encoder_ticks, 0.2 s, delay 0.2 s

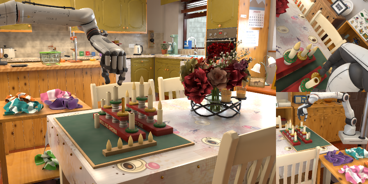R joints -31 25 67 -63 92 47, 686 239 990, -1 -2 -100, 78 -62 0, 24, tips 21 35 176, 21 99 178, 9 61 105, -14 56 93, -30 55 85. Torso joints 333. Camera 695 -863 1136, 8 98 -18, 100 -9 -1
1694,2330,2815,1329,3092,2583,24,21,35,176,21,99,178,9,61,105,-14,56,93,-30,55,85,333

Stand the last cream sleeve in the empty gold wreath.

1646,2278,2930,1290,3138,2724,24,22,35,176,21,98,178,9,62,105,-14,57,94,-30,55,84,333
